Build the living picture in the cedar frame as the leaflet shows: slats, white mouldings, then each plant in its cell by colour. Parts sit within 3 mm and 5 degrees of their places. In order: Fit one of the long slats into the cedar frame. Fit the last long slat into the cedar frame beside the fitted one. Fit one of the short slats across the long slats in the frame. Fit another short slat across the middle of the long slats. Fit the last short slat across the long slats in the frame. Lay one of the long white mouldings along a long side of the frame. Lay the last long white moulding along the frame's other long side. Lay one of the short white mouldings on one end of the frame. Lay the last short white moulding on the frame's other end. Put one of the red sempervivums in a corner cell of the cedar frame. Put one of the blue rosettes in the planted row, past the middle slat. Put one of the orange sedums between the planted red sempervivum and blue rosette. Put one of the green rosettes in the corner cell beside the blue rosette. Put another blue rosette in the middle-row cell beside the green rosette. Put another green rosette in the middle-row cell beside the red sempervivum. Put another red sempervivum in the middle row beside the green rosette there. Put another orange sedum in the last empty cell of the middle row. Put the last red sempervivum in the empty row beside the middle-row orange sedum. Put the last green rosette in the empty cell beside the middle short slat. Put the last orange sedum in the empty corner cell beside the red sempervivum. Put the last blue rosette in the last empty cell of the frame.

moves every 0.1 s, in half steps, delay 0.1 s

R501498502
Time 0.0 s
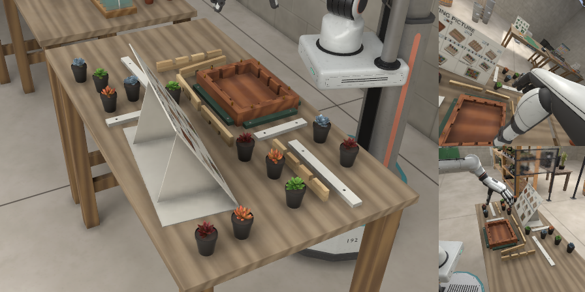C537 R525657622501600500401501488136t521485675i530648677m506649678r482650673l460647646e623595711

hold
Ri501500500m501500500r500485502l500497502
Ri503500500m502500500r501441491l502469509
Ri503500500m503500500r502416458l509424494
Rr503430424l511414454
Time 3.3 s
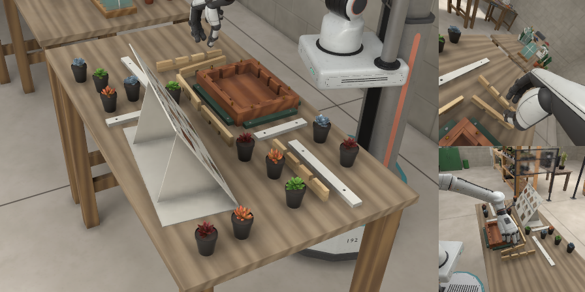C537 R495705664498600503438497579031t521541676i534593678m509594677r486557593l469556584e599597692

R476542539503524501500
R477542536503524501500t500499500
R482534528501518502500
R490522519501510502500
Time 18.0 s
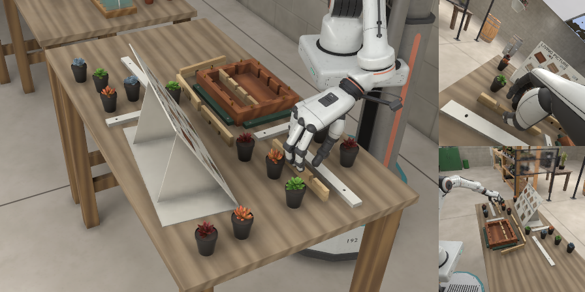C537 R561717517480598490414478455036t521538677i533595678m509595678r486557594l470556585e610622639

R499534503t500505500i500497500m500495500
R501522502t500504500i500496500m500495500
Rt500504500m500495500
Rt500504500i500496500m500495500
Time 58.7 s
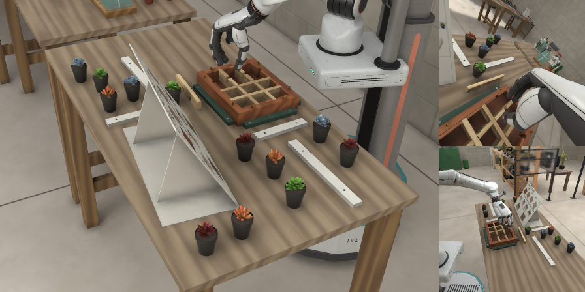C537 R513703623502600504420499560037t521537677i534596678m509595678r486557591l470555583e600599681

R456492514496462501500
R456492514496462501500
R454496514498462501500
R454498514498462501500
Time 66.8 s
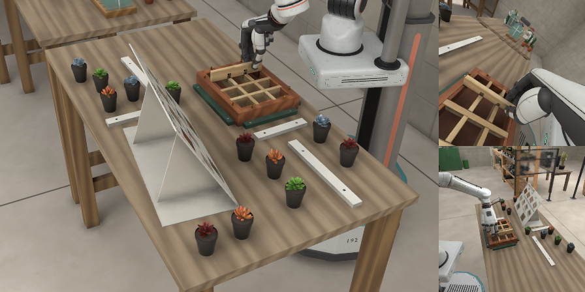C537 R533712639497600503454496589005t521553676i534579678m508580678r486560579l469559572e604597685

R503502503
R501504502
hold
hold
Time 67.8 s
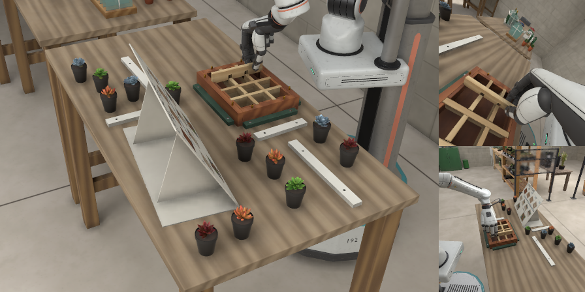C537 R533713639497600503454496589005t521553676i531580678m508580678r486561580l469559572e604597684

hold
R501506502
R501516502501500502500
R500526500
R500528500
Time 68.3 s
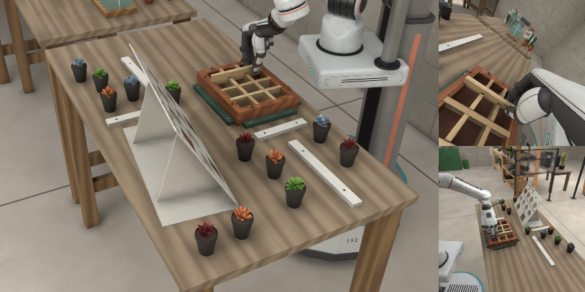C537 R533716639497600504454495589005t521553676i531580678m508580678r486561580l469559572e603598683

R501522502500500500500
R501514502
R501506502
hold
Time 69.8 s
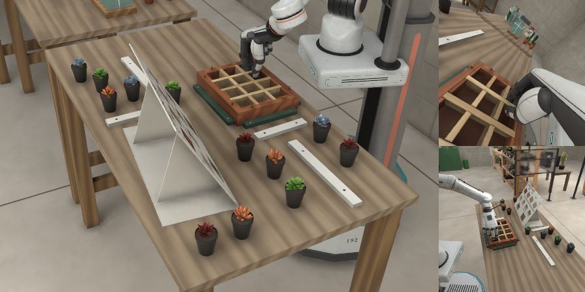C537 R533720639499600504455496589005t520553676i531580678m507580678r486561580l469559572e601599681

hold
hold
R499506504501502497500
hold
R499508504
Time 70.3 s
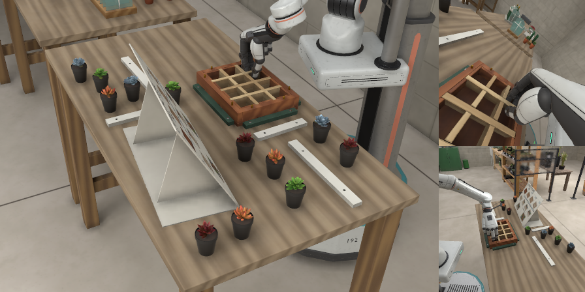C537 R533720639500600504455496589005t520553676i531579678m507580678r486561580l469559572e601599680

R501508504499500498500
hold
hold
R501502504
R501494504
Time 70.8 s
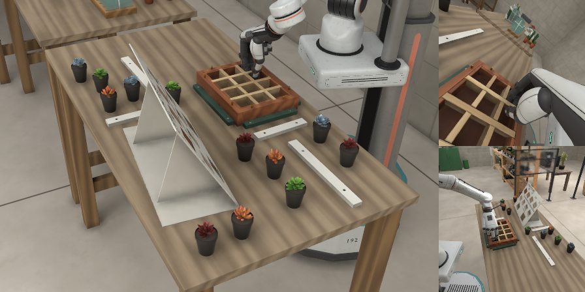C537 R533720639500600503455497589005t520553676i531579678m507580678r486561580l469559572e601599681

R501482504
R499470503
R499466503
R501466502
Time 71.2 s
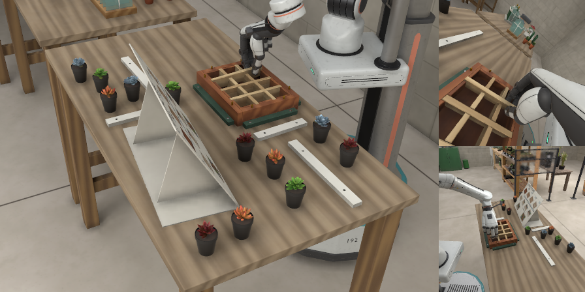C537 R533716639501600504455497589005t520553676i531579678m507580678r486561580l469559572e602598682

R503468501501500504500
R505470502500498506500
R505476502
R503484501
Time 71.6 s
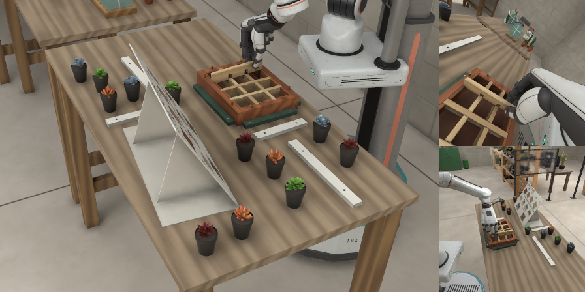C537 R533710639498600504454496589005t521552676i531579678m508579678r486561580l469559572e604597685

Rt504538483i498480491
hold
hold
R501496504498500505500
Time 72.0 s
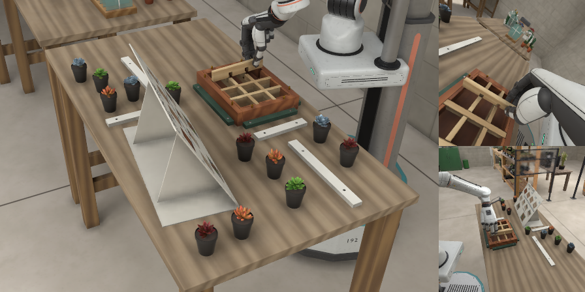C537 R534709639498600504454496589005t521552676i532579678m508579678r486561580l469559572e605597686

R504496505496500508500
R506502504498500507500
R503510503499500504500
R501510502
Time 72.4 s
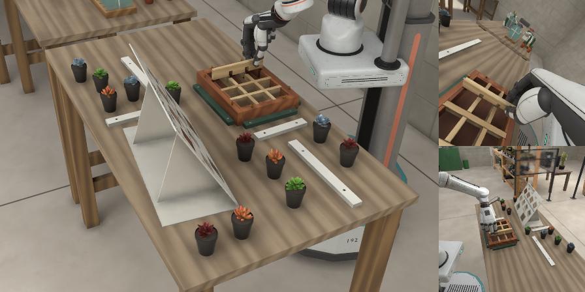C537 R534710639494600502454495589005t521552676i533579677m508579678r486561580l469559572e606597687

R501508504
R501508504
R499506503
R496504501
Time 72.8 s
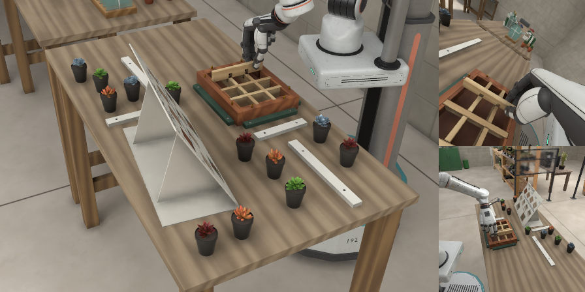C537 R534712639493600502454495589005t521552676i533579677m508579678r486561580l469559572e606597687

R496500499
R498500501
R501504502
hold
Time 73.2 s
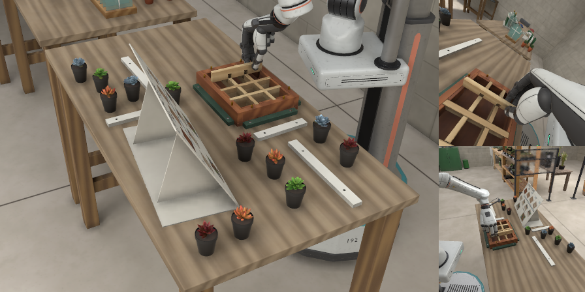C537 R533712639493600502454495589005t521552676i533579677m508579678r486561580l469559572e605597686

hold
hold
R501496504
R503494503
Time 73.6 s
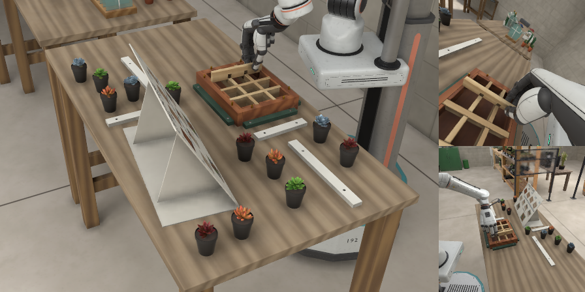C537 R533713639493600502454495589005t521552676i533579677m508579678r486561580l469559572e605597686

hold
hold
R501502502
R499506503
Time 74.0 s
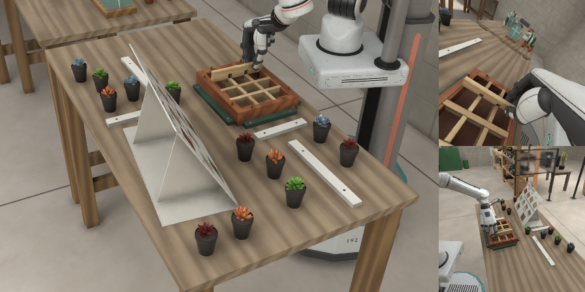C537 R534712639493600502454495589005t521552676i533579677m508579678r486561580l469559572e605597686

hold
hold
R501498502
hold
R501500502t503538483i497481492
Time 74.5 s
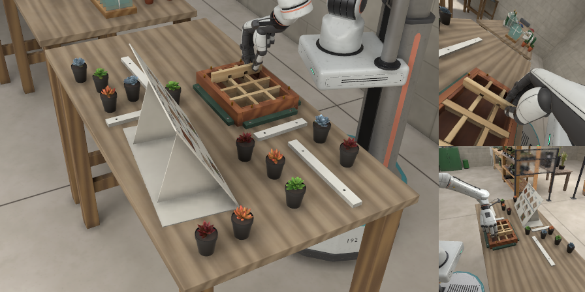C537 R533713639493600502454495589005t521552676i533579677m508579678r486561580l469559572e605597685

R501506502500502500500
R500514500
R498524501499500498500
R499528503
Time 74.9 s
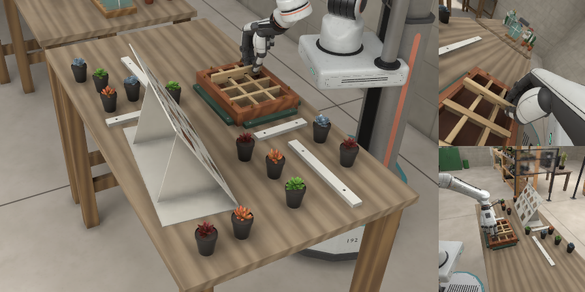C537 R533715639493600502455495589005t521552676i533579678m508579678r486561580l469559572e604597684

R499522503
R501514502
R501506502
hold
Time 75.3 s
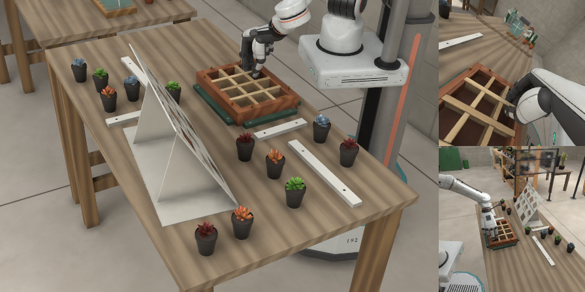C537 R533720639494600502455495589005t521552676i533579678m508579678r486561580l469559572e602598682

R501500502
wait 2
R501502504
R499504504498500501500
R500506506
R500508506
hold
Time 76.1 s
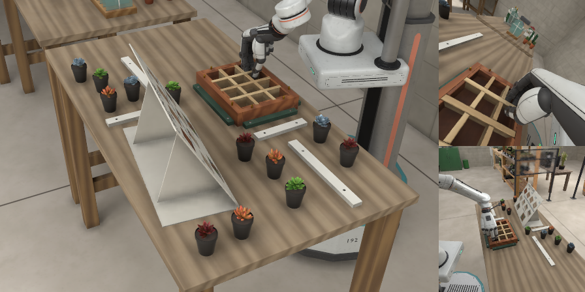C537 R533720639494600501455496589005t521552676i533578677m508579678r486561580l469559572e603598682

hold
R502510506500500500500
R500512506498500501500
R501514508
hold
Rt505540482m500482491
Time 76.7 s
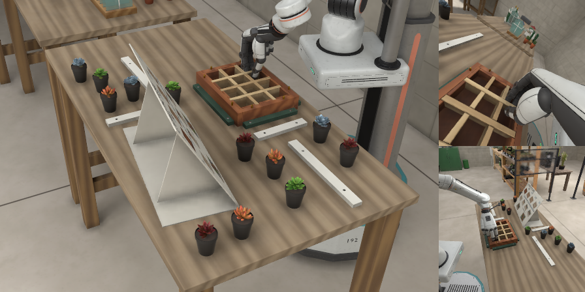C537 R533720639493600500455497589005t521552676i533578677m508579677r486561580l469559572e603598683

hold
hold
R500508506
R500502506
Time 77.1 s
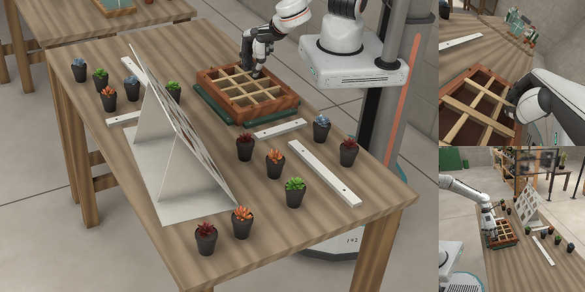C537 R533720639493600500455497589005t522552676i534578677m510579677r486561580l469559572e603598683

R500490506
R500476506
R499466504
R499466504
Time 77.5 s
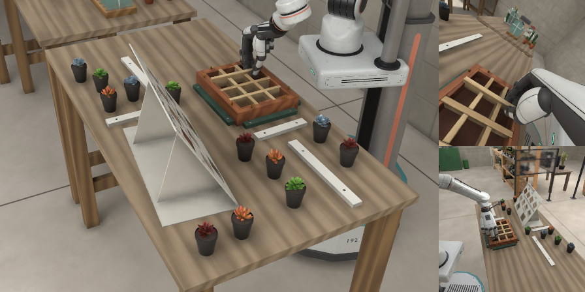C537 R533717640494600500455497589005t522552676i534578677m510579678r486561580l469559572e604598684

R499470504503498501500
R501474504504498501500
R501480504
R501486504
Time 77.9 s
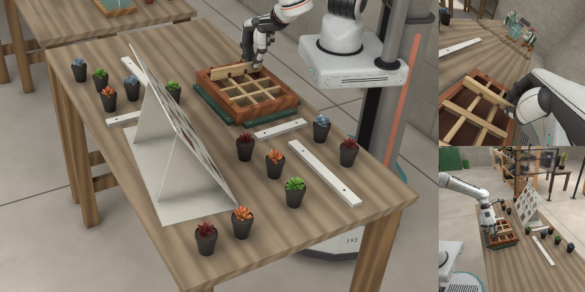C537 R534712640494600502454496589005t522552676i534579678m510579678r486561580l469559572e606597687

R501490504
hold
hold
hold
R498496501502500499500
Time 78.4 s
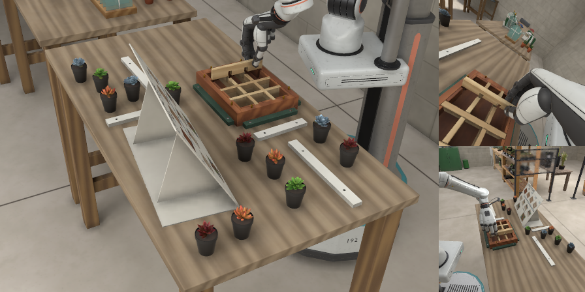C537 R534710640494600502454495589005t522552676i534579678m510579678r486561580l469559572e606597687

R497492497502502499500
R497498497502504499500
R497506499
R498510501
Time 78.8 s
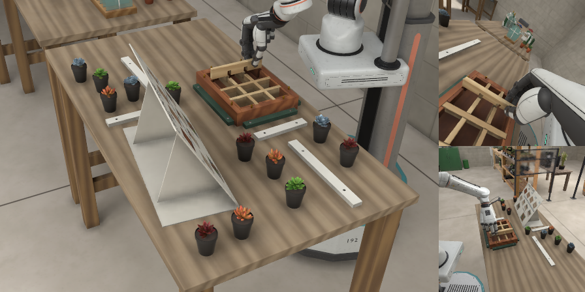C537 R533709639494600504456494589005t522552676i534579678m510579678r486561580l469559572e605597686

R501510502
R501508502
R503504501
R506502504
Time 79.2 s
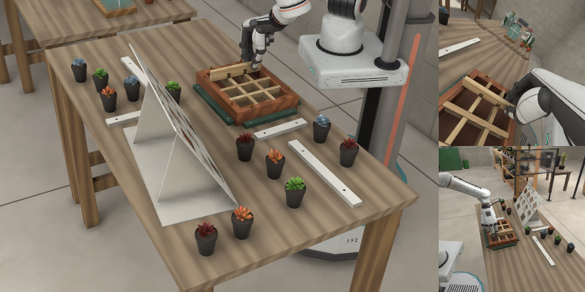C537 R533712639494600504456494590005t522552676i534579678m510579678r486561580l469559572e604597685

R508502506
R503502503499500498500
R499504503
hold
